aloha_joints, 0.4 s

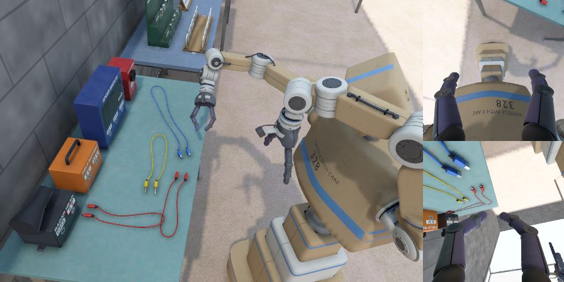R joints 67 75 -57 71 -81 44 -53, 402 -419 158, 27 77 -58, -84 48 24, 22, tips 0 -20 146, 0 19 147. L joints 165 -15 -122 80 -28 77 -58, 282 -29 368, 0 0 -100, 0 -100 0, 126, tips 0 75 146, 0 -74 147. Torso joints 478. Base. Camera 670 490 1037, -23 -67 -71, -97 25 8
[2.884, -0.262, -2.138, 1.398, -0.482, 1.347, -1.020, 1.00, 0.000, 0.075, 0.146, 0.000, -0.074, 0.147, 1.165, 1.310, -0.988, 1.240, -1.406, 0.762, -0.925, 0.17, 0.000, -0.020, 0.146, 0.000, 0.019, 0.147, 0.478, 0.000, 0.000, 0.000]

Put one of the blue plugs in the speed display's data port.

[2.883, -0.262, -2.136, 1.400, -0.482, 1.346, -1.018, 1.00, 0.000, 0.075, 0.146, 0.000, -0.074, 0.147, 1.534, 1.091, -1.449, 0.993, -1.447, 0.625, -1.223, 0.17, 0.000, -0.019, 0.146, 0.000, 0.020, 0.147, 0.479, 0.000, 0.000, 0.000]
